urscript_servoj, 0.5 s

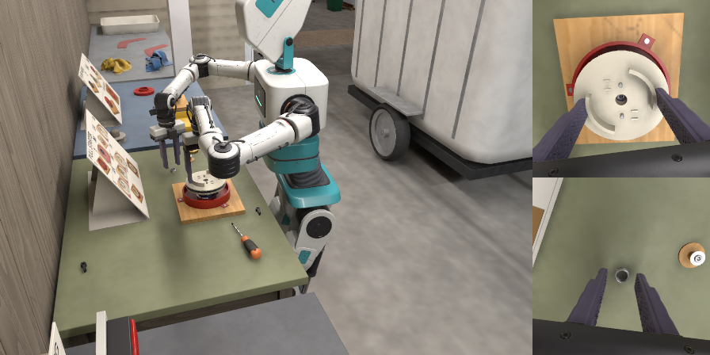R joints 92 33 -101 95 -89 80 -54, 476 -140 898, 0 0 -100, -90 -44 0, 40. L joints 83 33 -78 120 88 -100 8, 359 101 961, 0 0 -100, -98 -21 0, 97. Torso joints 377. Base. Camera 420 1500 1745, -17 -85 -50, -98 20 0
servoj([1.6051, 0.5721, -1.7577, 1.6640, -1.5570, 1.4025, -0.9435]) # right
rq_move(175) # right
servoj([1.4400, 0.5789, -1.3698, 2.0985, 1.5361, -1.7391, 0.1421]) # left
rq_move(61) # left
set_torso([0.377])
set_base([0.000, 0.000, 0.0000])

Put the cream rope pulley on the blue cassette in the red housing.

servoj([1.4186, 0.5816, -1.3865, 2.0999, 1.5065, -1.7228, 0.1393]) # left
rq_move(84) # left
set_base([0.000, 0.000, 0.0002])
